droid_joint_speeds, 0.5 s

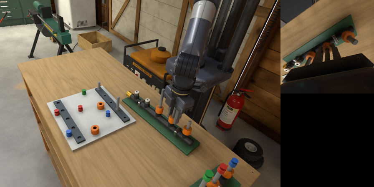R joints -33 46 82 0 52 43, 468 270 75, -1 0 -100, 17 99 0, 29. Torso joints 520. Base. Camera 928 588 577, -53 -60 -60, -79 60 10

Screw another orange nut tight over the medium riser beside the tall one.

[0.00, 0.01, -0.01, 0.00, 0.01, 2.10, 1.00, 0.000, 0.000, 0.000, 0.000]
